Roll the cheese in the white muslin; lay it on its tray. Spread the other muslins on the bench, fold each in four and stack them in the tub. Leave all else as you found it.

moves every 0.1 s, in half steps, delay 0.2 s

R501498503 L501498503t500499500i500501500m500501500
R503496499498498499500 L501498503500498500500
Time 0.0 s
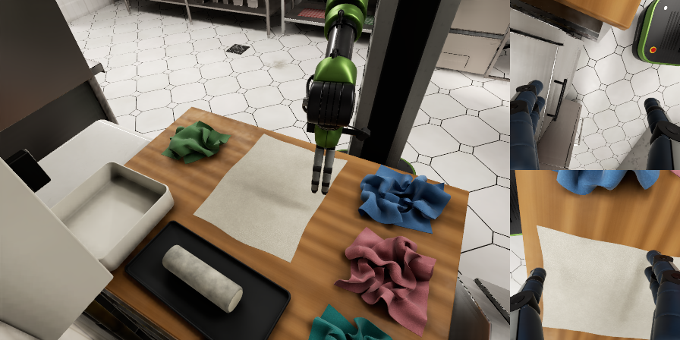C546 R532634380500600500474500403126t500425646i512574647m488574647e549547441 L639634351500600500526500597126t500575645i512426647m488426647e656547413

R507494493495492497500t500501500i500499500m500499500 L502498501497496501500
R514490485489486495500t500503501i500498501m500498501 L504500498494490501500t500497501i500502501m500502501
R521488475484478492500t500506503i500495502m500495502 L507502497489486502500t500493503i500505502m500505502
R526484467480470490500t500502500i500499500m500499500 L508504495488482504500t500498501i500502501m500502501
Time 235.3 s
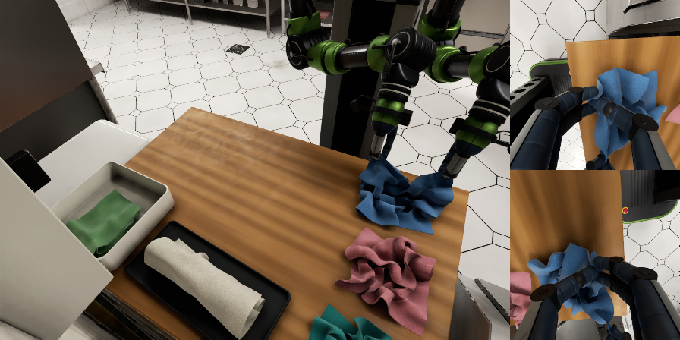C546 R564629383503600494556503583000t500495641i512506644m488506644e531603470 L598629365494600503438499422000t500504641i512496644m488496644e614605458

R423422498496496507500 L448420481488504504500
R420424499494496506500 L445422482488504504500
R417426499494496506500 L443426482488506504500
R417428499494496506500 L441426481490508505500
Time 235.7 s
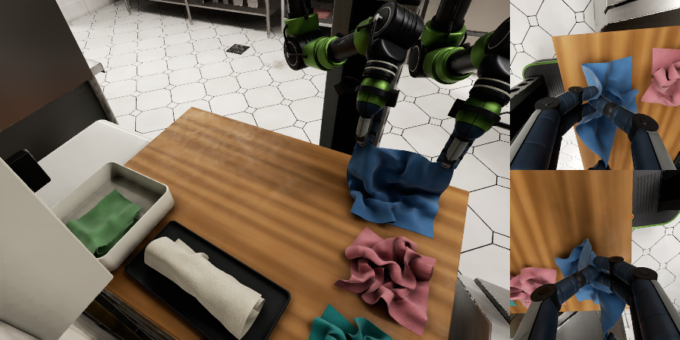C546 R553616382500600492554507584000t500495641i512506644m488506644e529603470 L590616361492600497436493424000t500504641i512496644m488496644e614606450

R417428499493496507500 L437428483490510505500
R417430499493496507500 L435428487488510504500
R416430498490498508500 L431430489488512504500m500515493
R415432500490498508500 L429430492488514504500
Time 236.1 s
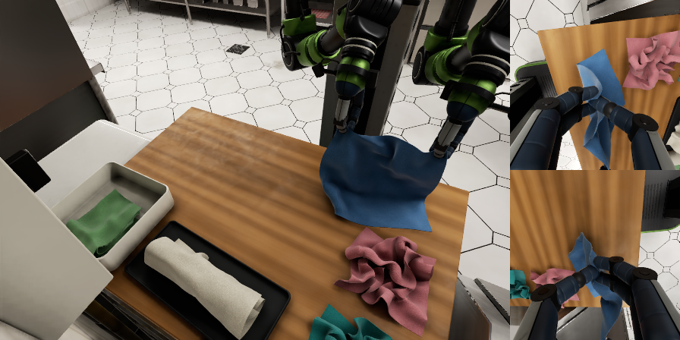C546 R540605381498599488551511585000t500495641i512506644m488506644e527603468 L581605357490599491433487427000t500504641i512496644m488496644e614607441

R413434499490498508500 L423432494488516504500
R411436498490498508500 L421436494486516503500i500515493
R408440496490498508500 L414440493486516503500
R406444492490498508500 L414444490487516501500
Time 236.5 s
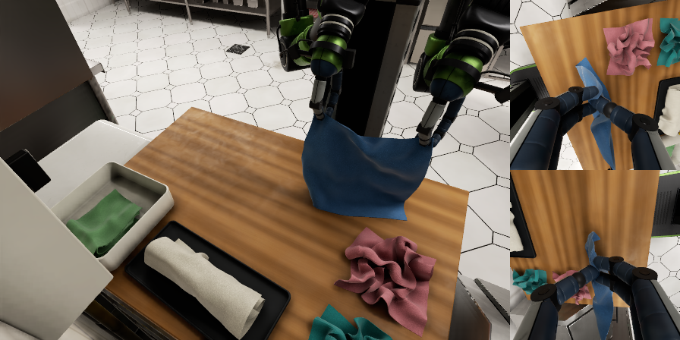C546 R526594380494598483550518585000t500495641i512506644m488506644e524602465 L570594355487598486428481433000t500504641i512496644m488497644e610607431

R403450488490500508500 L410450485489516502500
R402456482490500508500 L409456479489514502500m500515492
R402464475493502507500 L406462473489512502500
R403466469493502507500 L406466468487510501500
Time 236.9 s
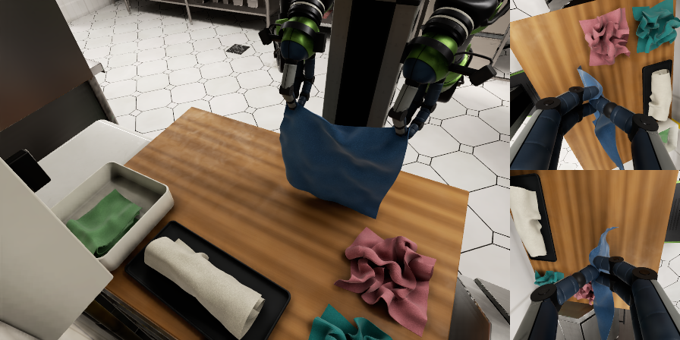C546 R512586378491597478548524584000t500495641i512506644m488506644e521601462 L556586353485597480423476441000t500504641i512496644m488497644e604605421

R404470465494504506500 L405470463488510500500
R404474460492504505500 L404472460490510501500
R405476456492506505500 L405474456490508501500
R407480452493506503500 L406478454490508501500
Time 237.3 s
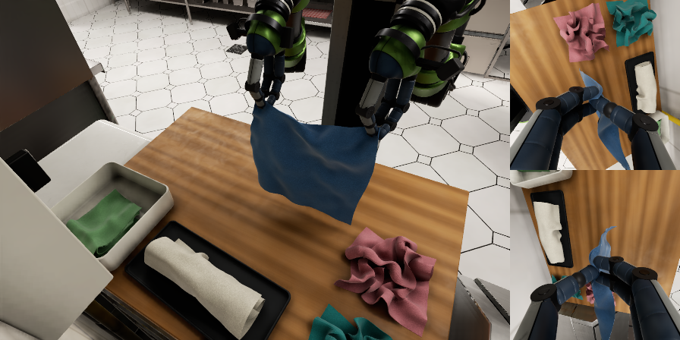C546 R496581372487596475548528583000t500495641i512506644m488506644e516599456 L541581347484596475420473447000t500504641i512496644m488497644e595601414

R412484453493506503500 L412482453491506499500
R419488455493506503500 L417488456493506500500
R434492462 L433492464494504498500t500483490
R450494470496504502500 L449494472
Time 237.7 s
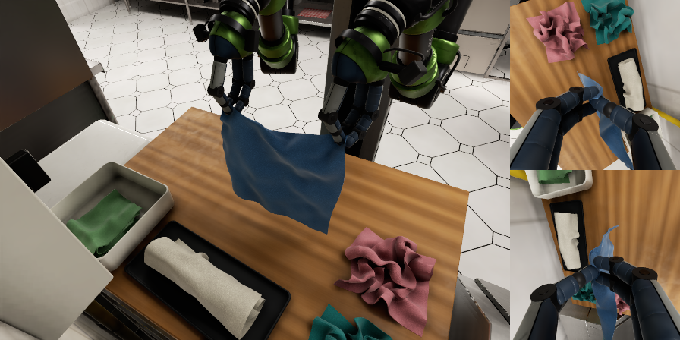C546 R482578364485595472551531580000t500495641i512506644m488506644e510596450 L527578339484595472417471452000t500504641i512496644m488497644e586597407

R471496482 L470496483
R487498491497502501500
R497498498 L496498500
hold
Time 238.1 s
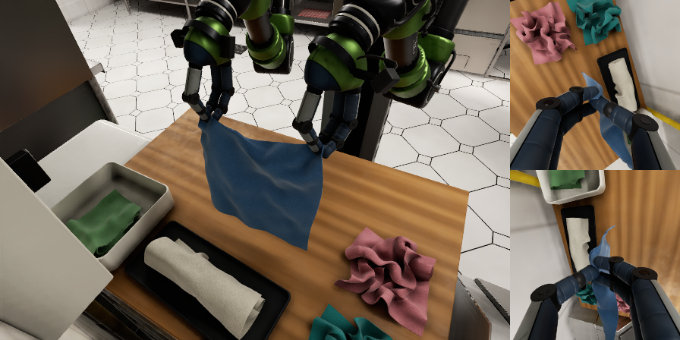C546 R474577359484594471552533579000t500495641i512506644m488506644e506594447 L519577334484594470416471453000t500504641i512496644m488497644e581593403

L501498503499502502500
hold
hold
hold
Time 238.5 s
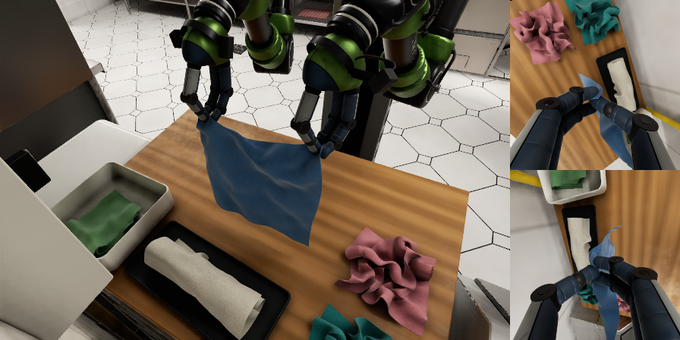C546 R474577359484594470552534578000t500495641i512506644m488506644e506594447 L518577334483594470416471454000t500504641i512496644m488497644e581593403

hold
hold
R502498504
R503498502 L503500502
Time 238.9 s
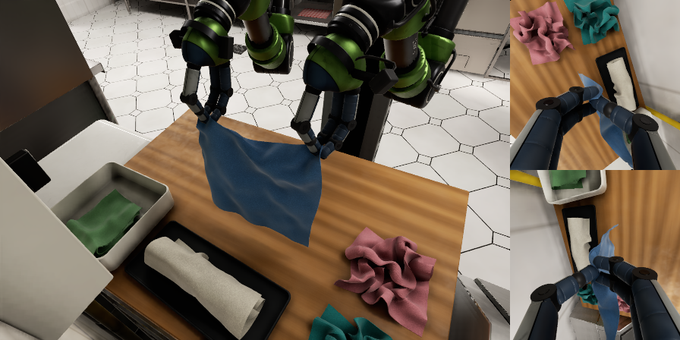C546 R474577359484594470552534578000t500495641i512506644m488506644e506594447 L518577334483594470416470454000t500504641i512496644m488497644e581593403

hold
hold
hold
hold
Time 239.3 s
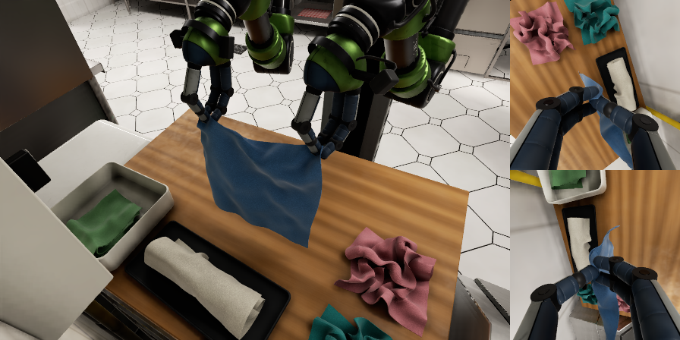C546 R474577359484594470552534578000t500495641i512506644m488506644e506594447 L519577334483594470416470454000t500504641i512496644m488497644e581593403

L501498503
hold
hold
hold
